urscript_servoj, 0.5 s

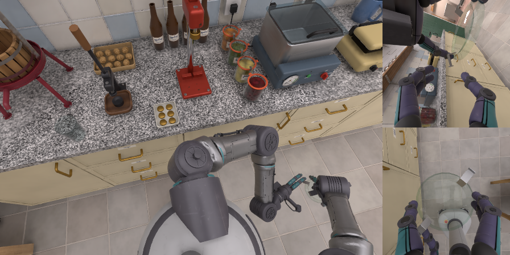R joints 93 -18 48 47 102 51 -24, 439 63 71, 37 1 -93, 3 -100 0, 78, tips 0 -48 97, 8 41 97, -8 41 97. L joints 71 17 53 102 -8 110 -37, 386 109 78, 94 31 -13, -5 -25 -97, 38, tips 0 27 96, 8 -23 97, -8 -22 97. Torso joints 403. Camera -5 61 762, 10 44 -89, 97 -23 0
servoj([1.6271, -0.3107, 0.8383, 0.8285, 1.7746, 0.8964, -0.4110]) # right
rq_move(15) # right
set_thumb([0.000, -0.048, 0.097]) # right
set_index([0.008, 0.041, 0.097]) # right
set_middle([-0.008, 0.041, 0.097]) # right
servoj([1.2475, 0.2885, 0.9293, 1.7888, -0.1345, 1.9187, -0.6461]) # left
rq_move(137) # left
set_thumb([0.000, 0.027, 0.096]) # left
set_index([0.008, -0.023, 0.097]) # left
set_middle([-0.008, -0.022, 0.097]) # left
set_torso([0.403])

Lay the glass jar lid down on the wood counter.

servoj([1.6253, -0.3113, 0.8378, 0.8268, 1.7741, 0.8956, -0.4111]) # right
rq_move(61) # right
set_thumb([0.000, -0.021, 0.101]) # right
set_index([0.008, 0.019, 0.098]) # right
set_middle([-0.008, 0.019, 0.098]) # right
servoj([0.9579, 0.0384, 1.1060, 1.4631, -0.3995, 2.0104, -1.0551]) # left
rq_move(144) # left
set_thumb([0.000, 0.024, 0.096]) # left
set_middle([-0.008, -0.023, 0.097]) # left
set_torso([0.404])
